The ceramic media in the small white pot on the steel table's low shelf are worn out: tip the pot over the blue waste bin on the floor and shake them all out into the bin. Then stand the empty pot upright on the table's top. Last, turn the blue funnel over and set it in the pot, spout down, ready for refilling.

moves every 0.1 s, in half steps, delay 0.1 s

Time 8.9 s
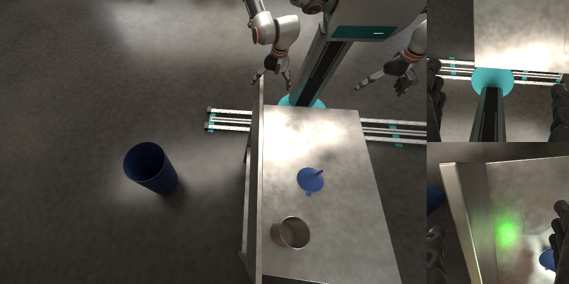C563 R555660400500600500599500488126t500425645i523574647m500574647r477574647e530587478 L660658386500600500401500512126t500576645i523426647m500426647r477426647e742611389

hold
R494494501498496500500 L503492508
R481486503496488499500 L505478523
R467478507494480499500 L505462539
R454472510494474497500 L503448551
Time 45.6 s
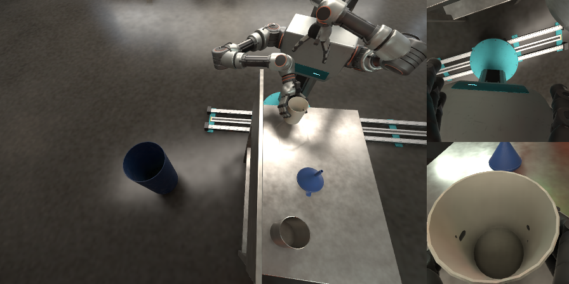C563 R590700387519550416402500478075t500451644i523541647m500543647r477545646e504683469 L610667451500600500412500547126t500576645i523426647m500426647r477426647e669632397

R500528500
R502518500
R500512500
R500508500
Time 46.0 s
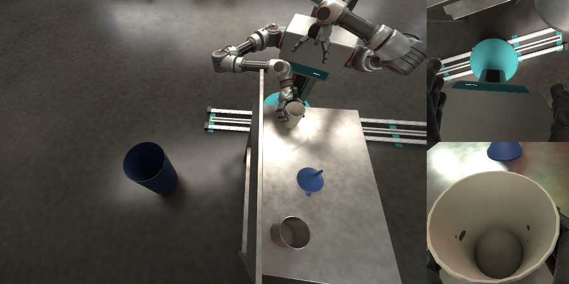C563 R590707387519551416403500478075t500451644i523541647m500543647r477545646e503688469 L610667451500600500412500547126t500576645i523426647m500426647r477426647e669632397

hold
hold
hold
Rt500508500i500495500m500494500r500494500 L513502480498500502500t500494500i500506500m500506500r500506500
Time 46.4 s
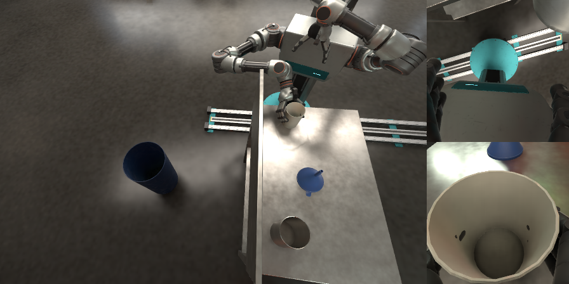C563 R590708387519550416403500478075t500450644i523541647m500543647r477545646e503688469 L610667451500600500411500547126t500576645i523426647m500426647r477426647e669632397

Rt500501500i500500501m500500501r500500501 L528504460495500503500t500489500i500511500m500511500r500511500
R500500500t500499500i500501500m500501500r500501500 L539506439493500503500t500488500i500512500m500512500r500512500e571496482
R500498500t500499500i500501500m500501500r500502500 L541506423491502505500t500490500i500511500m500511500r500511500e585498482
Rt500498500i500502499m500502499 L541504411489502505500t500493500i500511500m500511500r500511500e584514476
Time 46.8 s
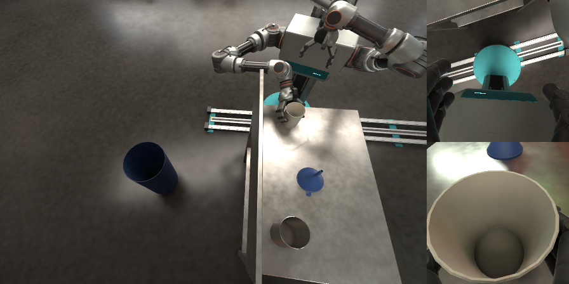C563 R590708387519551416403500478079t500449644i523542647m500545647r477547647e503688469 L616668441497600496412499547109t500565645i523438647m500438647r477438647e678632393

R500496502t500498500i500503500m500503500r500502500 L538506400489500505500t500494500i500511500m500511500r500511500e587514482
R496488516t500491501i500512500m500509500r500508500 L529506395489500505500t500494500i500511500m500511500r500511500e581514487
R491478533t500488501i500517500m500514500r500513500 L521504394489502507500t500493500i500511500m500511500r500511500e570514492
R487468549t500487501i500519500m500517500r500516500 L509504392489502507500t500492499i500511500m500511500r500511500e557512496
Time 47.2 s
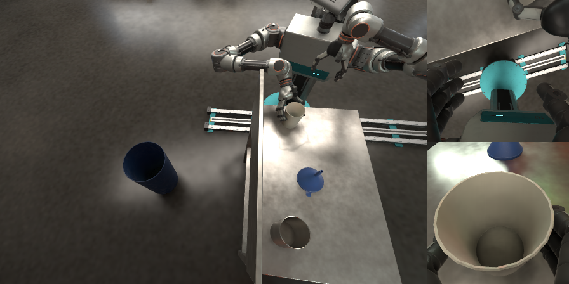C563 R590706389519551416402500478090t500443645i523550647m500551647r477552647e503687470 L624669419493599489412499548089t500557646i523451647m500451647r477451647e697635389

R484460558t500483499i500519499m500518499r500517499 L499502391489500505500t500491499i500511500m500511500r500511500e539514495
R481448562t500490500i500515499m500515499r500510500 L489502391489500505500t500490500i500512500m500512500r500512500e520518491
R481438562i500508499r500507500 L481500392489500505500t500490500i500512500m500512500r500512500
R480430558t500498501i500503500r500505500 L473500393489500505500t500490500i500505500m500505500r500505500
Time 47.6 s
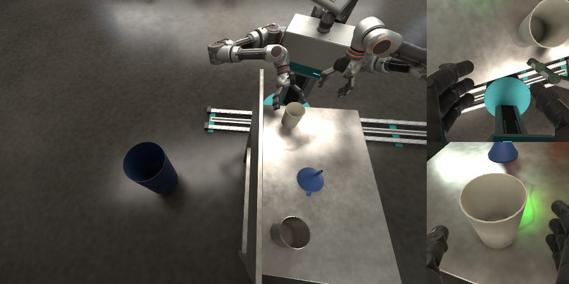C563 R586696402519550416402500478126t500428645i523572647m500573646r477570647e498682478 L623670395489598483413499549066t500548645i523465647m500465647r477465647e706639387

R481426552t500497500 L466500394489502505500t500490500i500505500m500505500r500505500
R482432542 L458500397489502505500t500489500
R486442530 L454500399491500505500t500489500
R491458521 L454500399491500505500t500494499i500505499m500505499r500505499e460504494
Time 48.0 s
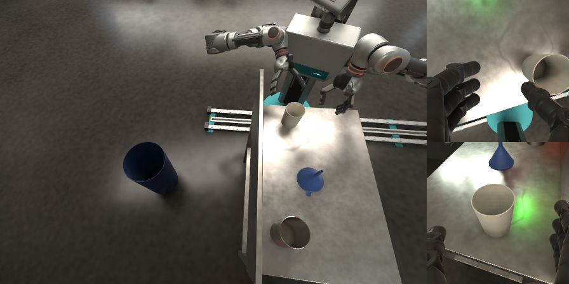C563 R582681413519551416402500478126t500425645i523574647m500575646r477574646e495674487 L616670372486596477413499550048t500537645i523471647m500471647r477471647e702643384

R494472515 L456502397491500505500t500498500i500501500m500501500r500501500e458502496
R497486508 L458504397491500505500t500497499i500501499m500501499r500501499
R498494502 L460506395489500505500t500497500i500499500m500499500r500499500
L465508394489500505500
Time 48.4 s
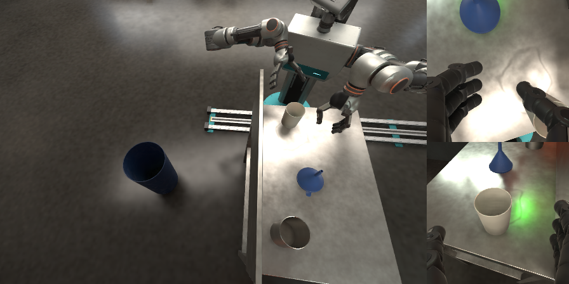C563 R581676415519551416402500478126t500424645i523574647m500574646r477574647e494670490 L607670350484595473413499550041t500532645i523473646m500473646r477473646e693645383

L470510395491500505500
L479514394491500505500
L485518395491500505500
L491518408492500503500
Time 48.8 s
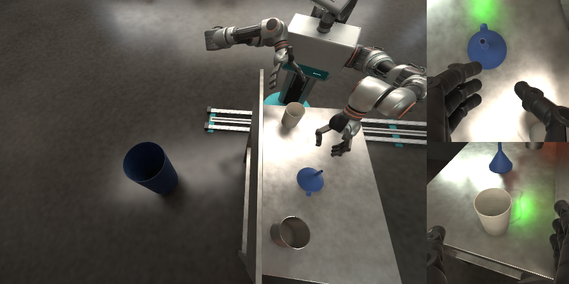C563 R581676415519551416402500478126t500424645i523574647m500574646r477574647e494670490 L602673326481593468413499550039t500530645i523473646m500473646r477472646e682649382

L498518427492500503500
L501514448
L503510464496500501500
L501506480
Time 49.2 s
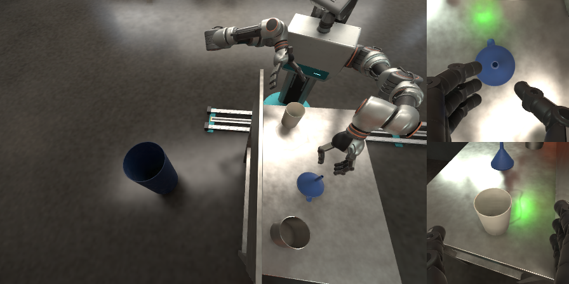C563 R581676415519551416402500478126t500424645i523574647m500574646r477574647e494670490 L602676312480592465413500550039t500530645i523473646m500472646r477472646e673653381

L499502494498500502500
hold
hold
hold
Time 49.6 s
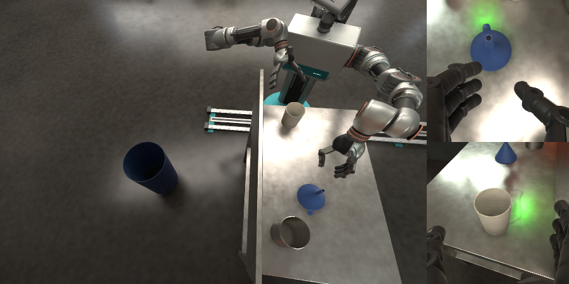C563 R581676415519551416403500478126t500424645i523574647m500574646r477574647e494670490 L602677310479591464414500550039t500530645i523473646m500472646r477472646e673654381

hold
L496500485493500503500t500495500i500505500m500505500r500505500
L490502470487500506500t500494499i500503500m500503500r500503500
L488508456482500510500t500498500i500501500m500501500r500501500
L486514445480502513500t500496499i500502500m500502500r500502500
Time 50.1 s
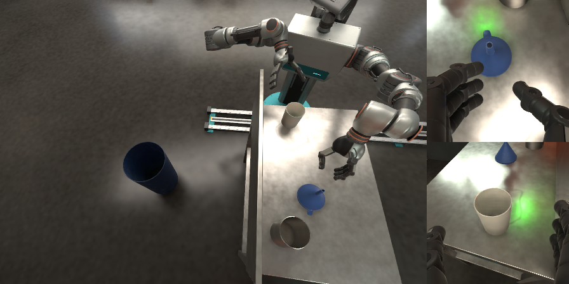C563 R581676415519551416403500478126t500424645i523574647m500574646r477574647e494670490 L601677307477589460414500550034t500527645i523475646m500475646r477475646e673655381

L486534441478502513500t500489497i500506499m500506499r500506499
L489552448480500511500t500498500i500501500m500501500r500501500
L493568465487500508500t500494498i500504499m500504499r500504499
L496572483t500505502i500499501m500499501r500499501
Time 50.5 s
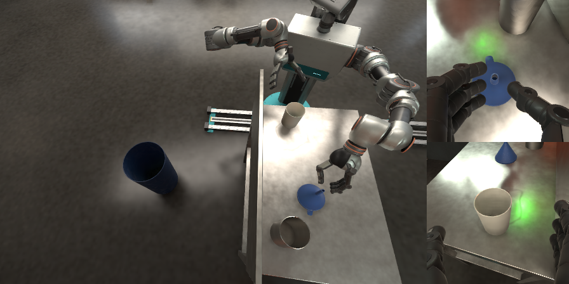C563 R581676415519551416403500478126t500424645i523574647m500574646r477574647e494670490 L598684295470580448414500551024t500520643i523478646m500478646r477478646e675661378

L499558496
L500540500
L500524500i500499500m500499500r500499500
L500516500t500501500
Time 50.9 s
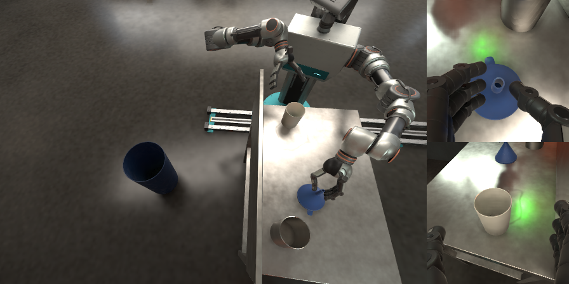C563 R581676415519551416403500478126t500424645i523574647m500574646r477574647e494670490 L597696293468578446414500551028t500524645i523478647m500478647r477478647e679667375

L500508500
hold
hold
Lt500497500i500503500m500503500r500503500
Lt500495500i500505500m500505500r500505500
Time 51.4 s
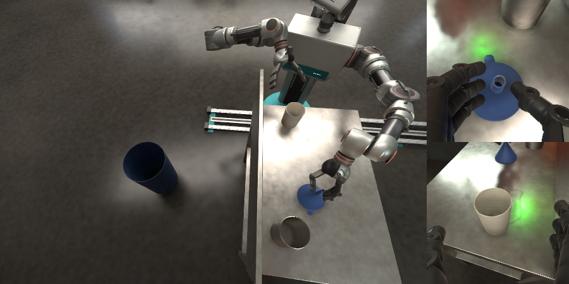C563 R581676415519551416403500478126t500424645i523574647m500574646r477574647e494670490 L597698293468578446414500551030t500525645i523477647m500477647r477477647e680668374

Lt500495500i500505500m500505500r500505500
Lt500495500i500505500m500505500r500505500
Lt500495500i500505500m500505500r500505500
Lt500495500i500505500m500505500r500505500
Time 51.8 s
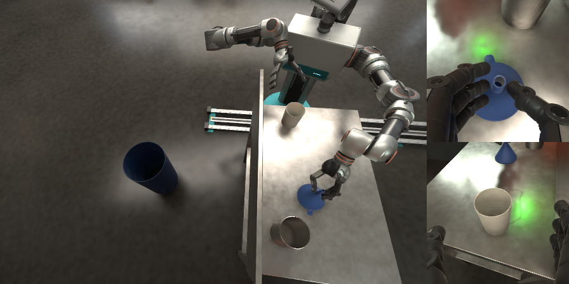C563 R581676415519551416403500478126t500424645i523574647m500574646r477574647e494670490 L597698293468578446414500551019t500519645i523483647m500483647r477483647e680668374

Lt500495500i500505500m500506500r500505500
Lt500500499i500506500m500501500r500506500
Lt500501500i500506500r500506500
Li500506500r500506500
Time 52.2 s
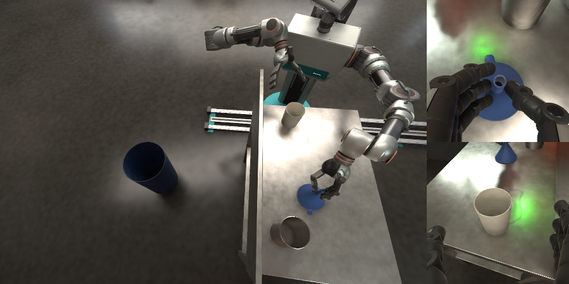C563 R581676415519551416403500478126t500424645i523574647m500574646r477574647e494670490 L597698293468578446414500551015t500517645i523489647m500485648r477489647e680668375

Li500506500r500506500
Lt500497499i500501499m500503499r500501499
Lt500493497i500501498m500505498r500502498
Lt500490496i500501498m500506498r500503498
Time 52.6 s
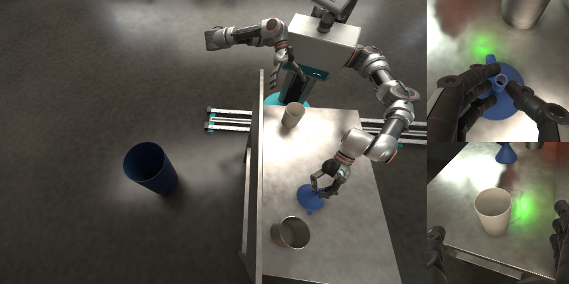C563 R581676415519551416403500478126t500424645i523574647m500574646r477574647e494670490 L597698293468578446414500551015t500518645i523494646m500485647r477493647e680668375

Lm500506498
hold
Li500501500m500507498
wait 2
R509500495498496502500 L500488500
R517498492495494503500 L502472502
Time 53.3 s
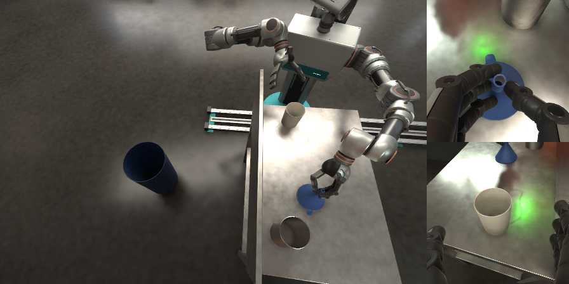C563 R581676415519551416403500478126t500424645i523574647m500574646r477574647e494670490 L597698293468578446414500551013t500516644i523495645m500485647r477494646e680668375

R522496489493492505500 L503456508504502503500
R526494488491490507500e510490485 L508444517507502505500t500495499m500509497
R530492486489490507500 L514442532517504508500t500498500i500499500m500507497r500498500
R532492486489490507500 L521448549525508512500t500499500i500498501
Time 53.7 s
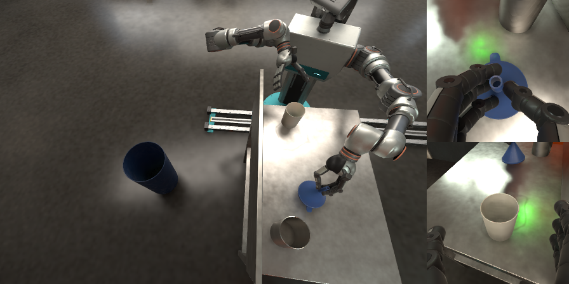C563 R585675413522548415404495472126t500424645i523574647m500574646r477574647e496669486 L598689294466579449414497552013t500515644i523495645m500485648r477496645e680664376

R533494484489488509500 L526464558528510514500i500499501
R531494484487488508500 L528482560530510516500t500496499m500506498
R528494486487490508500 L526496562532510517500t500494498i500501499r500501500
R526492486487490508500 L525504564534510519500m500506498
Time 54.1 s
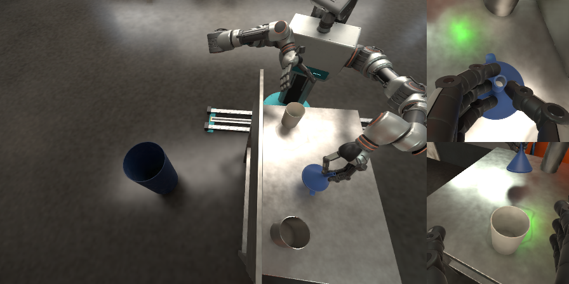C563 R592673410527541413407486465126t500424645i523574647m500574646r477574647e499669482 L603681307455583467419478554014t500517645i523494646m500486647r477494645e689663375

R524490487487490508500 L526506562534510519500t500493497i500501499m500507497
R524492489489490509500 L526506558532510519500t500493497m500508497r500502499
R522492489487490508500 L522502556532508519500i500501500
R520492489487490508500 L519498553531508521500t500494498m500509497
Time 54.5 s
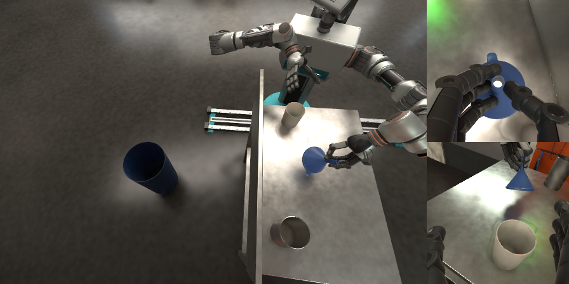C563 R598671407531535412411477460126t500424645i523574647m500574646r477574647e501668478 L608682321442581489427455552013t500515644i523495645m500485647r477495645e701669373

R518492490487490508500 L517492551531510521500
R515492492487490508500 L516488547531510521500
R511492493487492508500 L514486544531508523500
R509490495487492508500 L514486544531506523500
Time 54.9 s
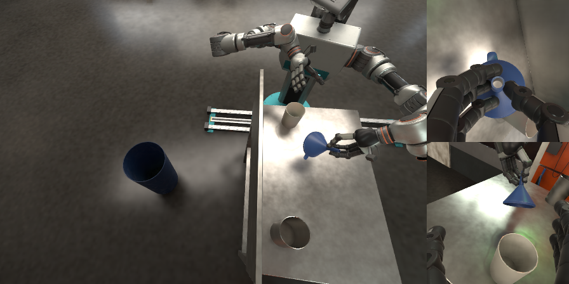C563 R602669404536528411416467456126t500424645i523574647m500574646r477574647e502669476 L612680332431572510438434544013t500515644i523496645m500485647r477496645e709676373

R507490495486492510500 L512482542531506523500
R503490496484492510500 L511480540531506523500
R496490499485492508500 L511478540531506525500
R492488501487492508500 L509476540531506525500
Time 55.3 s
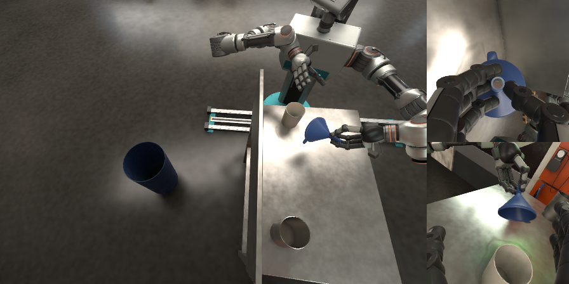C563 R604667403539521411422456455126t500424645i523574647m500574646r477574647e502669476 L614675342421555527452417529013t500515644i523496645m500485647r477496644e715684373

R488488502487492508500 L509474538529504524500
R483488504485492508500 L509472536529504524500
R481488505485492508500 L507472535529504524500
R481488503485494508500 L505472533529502524500e525530508
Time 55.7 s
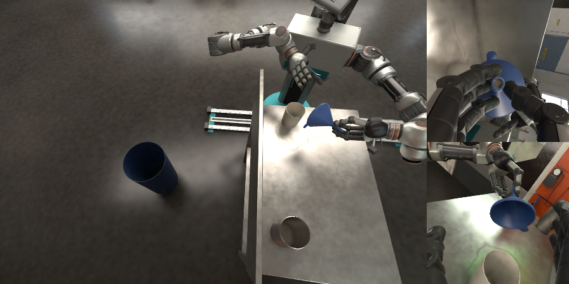C563 R601664404543515411428447456126t500424645i523574647m500574646r477574647e498672481 L616669350414533539469406511013t500515644i523496645m500485647r477496644e721692374

R484488502485494508500 L506474529525502520500e523526509
R486490500485494508500 L505478523520502517500
R486492496485494508500 L502484516514500512500
R489492490485494508500 L503490510511500510500
